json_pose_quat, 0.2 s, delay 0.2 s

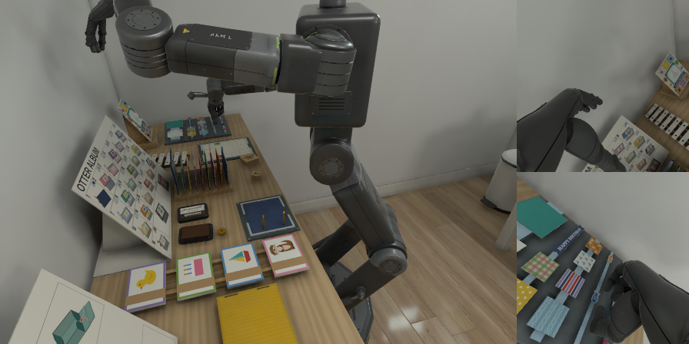R 470 -468 839, 0 1 -100, 38 -92 -1, 14, tips 18 26 106, 17 67 108, 6 44 74, -10 40 66, -21 39 60. L 562 -7 1268, 1 -5 -100, -100 6 -1, 96, tips 15 12 123, 21 -106 124, 4 -106 125, -13 -107 122, -28 -104 102. Base. Camera 41 830 1419, 15 -83 -54, -99 -15 -5
{"right": {"position": [0.470, -0.468, 0.839], "rotation": [0.004, -0.981, -0.194, 0.002], "gripper": 0.014, "thumb": [0.018, 0.026, 0.106], "index": [0.017, 0.067, 0.108], "middle": [0.006, 0.044, 0.074], "ring": [-0.010, 0.040, 0.066], "little": [-0.021, 0.039, 0.060]}, "left": {"position": [0.562, -0.007, 1.268], "rotation": [0.015, 0.686, -0.727, 0.023], "gripper": 0.096, "thumb": [0.015, 0.012, 0.123], "index": [0.021, -0.106, 0.124], "middle": [0.004, -0.106, 0.125], "ring": [-0.013, -0.107, 0.122], "little": [-0.028, -0.104, 0.102]}, "base": [0.000, 0.000, 0.000]}

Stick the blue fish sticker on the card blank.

{"right": {"position": [0.472, -0.473, 0.837], "rotation": [0.000, -0.981, -0.193, 0.000], "gripper": 0.015, "thumb": [0.018, 0.027, 0.106], "index": [0.017, 0.068, 0.108]}, "left": {"position": [0.562, -0.006, 1.268]}}
